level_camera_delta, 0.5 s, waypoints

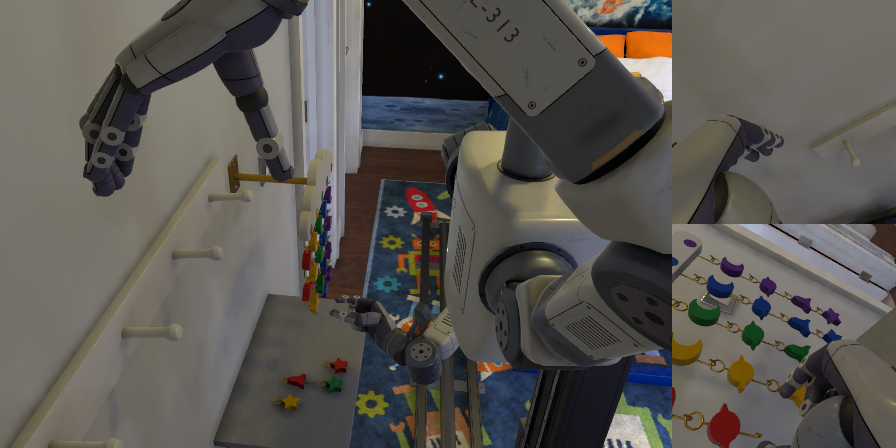R 5 860 1024, -97 -15 20, 17 19 97, 27, tips 15 17 124, 15 75 125, 6 43 73, -10 40 63, -22 39 57. L -99 199 394, 0 100 0, 100 0 -1, 96, tips 15 12 123, 21 -106 124, 4 -106 125, -13 -107 122, -28 -104 102. Base. Camera 1120, 0 53 85, 100 0 0

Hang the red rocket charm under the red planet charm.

R492572504500492454499t500501500i500500500m500500501r500500503l500500502 L499500500500500500500 B500500500
